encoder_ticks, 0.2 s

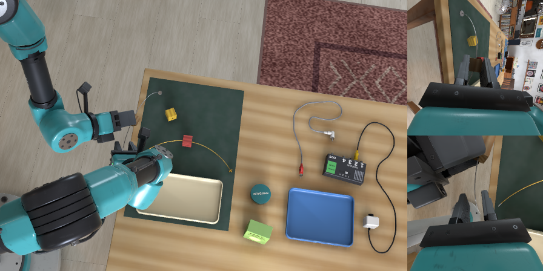R joints -2 56 97 56 40 67, 590 -42 784, 2 79 -61, 92 -26 -30, 27. L joints -11 59 126 -157 71 43, 626 25 819, 89 7 -44, 43 -43 80, 24. Camera 515 -551 2142, 20 32 -93, 92 -39 6
2026,2686,3147,2689,2503,2815,27,1927,2716,3483,265,2859,2536,24

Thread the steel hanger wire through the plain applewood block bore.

2021,2697,3145,2700,2493,2807,26,1927,2716,3484,265,2859,2536,0
